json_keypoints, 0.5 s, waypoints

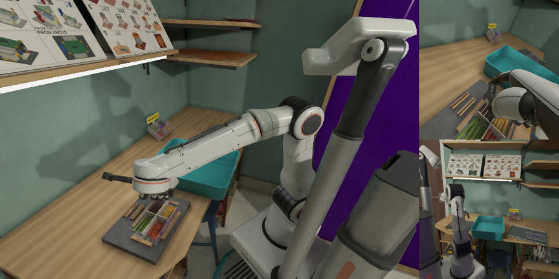R 343 450 90, 12 19 -97, 77 -63 -3, 0, tips 46 111 134, 41 156 172, 8 57 91, -14 54 84, -31 53 78. Base. Camera -177 585 652, 69 -52 -49, -58 -81 4
{"arm": {"points": [329.0, 426.8, 206.8, 335.1, 456.2, 90.2, 350.6, 443.5, 89.5], "thumb": [46.1, 110.5, 134.1], "index": [40.6, 155.7, 171.9], "middle": [7.6, 57.1, 90.9], "ring": [-14.2, 53.7, 83.6], "little": [-31.1, 52.9, 77.7]}, "base": [0.0, 0.0, 0.000]}

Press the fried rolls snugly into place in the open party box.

{"arm": {"points": [279.0, 471.1, 175.9, 313.5, 497.8, 63.6, 323.2, 480.3, 64.2], "thumb": [46.4, 110.5, 133.8], "index": [40.4, 154.6, 172.2], "middle": [7.6, 57.4, 91.1], "ring": [-14.0, 53.4, 83.2], "little": [-30.8, 52.9, 77.6]}, "base": [0.0, -0.1, 0.000]}
